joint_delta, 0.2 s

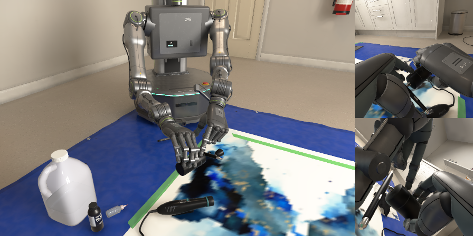R joints 44 9 56 18 -20 -21, 953 -205 272, 68 -3 -73, 70 32 64, 40, tips 17 26 148, 25 84 149, 5 84 149, -15 82 144, -33 81 130. L joints 65 -9 36 16 -44 24, 880 -142 291, 8 -50 -86, -99 7 -14, 79, tips 18 13 147, 25 -124 148, 7 -44 82, -11 -41 75, -24 -42 70. Torso joints 107. Camera 1578 -417 790, -85 24 -46, 26 96 1

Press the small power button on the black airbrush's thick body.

R500500502500499501485t501538487i499479494m500488496r500494499l500500500 L490495502494508499499t500500500i500500500m500501501r500500500l501500500
